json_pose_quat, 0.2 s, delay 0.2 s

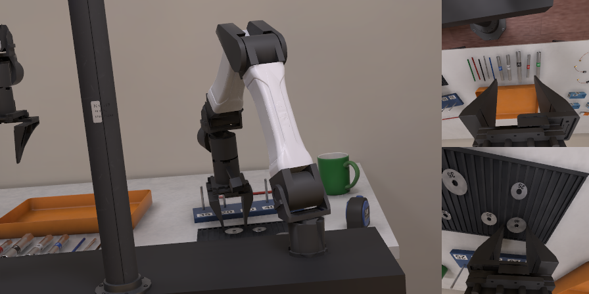R 375 -166 18, 13 -2 -99, -10 99 -3, 45. L 308 300 223, -1 1 -100, 3 100 1, 75. Camera -1066 -227 457, 98 5 -18, 3 -99 -10
{"right": {"position": [0.375, -0.166, 0.018], "rotation": [0.063, -0.051, 0.997, -0.011], "gripper": 0.045}, "left": {"position": [0.308, 0.300, 0.223], "rotation": [0.008, -0.015, -1.000, -0.006], "gripper": 0.075}}

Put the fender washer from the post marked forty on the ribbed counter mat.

{"right": {"position": [0.372, -0.166, 0.028], "rotation": [0.060, -0.051, 0.997, -0.012], "gripper": 0.052}}
